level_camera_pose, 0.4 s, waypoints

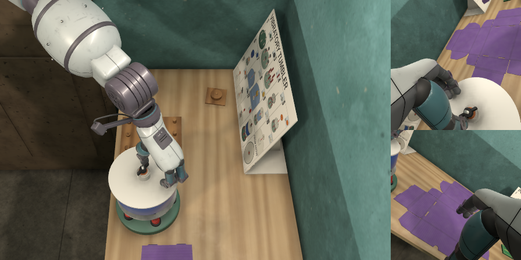R -202 891 94, 0 100 -1, 100 0 8, 119, tips 21 -14 152, 30 130 154, 6 130 154. L -64 874 464, -16 98 13, -79 -20 58, 51, tips 22 -20 154, 34 -91 155, 9 -91 154. Base. Camera 1098, 3 83 55, 100 -3 0
R450723273500600499600500508119t500500500i500500500m500500500 L484719366484598513421480558051t500500500i500500500m500500500 B500500500

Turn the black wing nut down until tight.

L487719360484598512418480554046t496496499i500501500m500501500
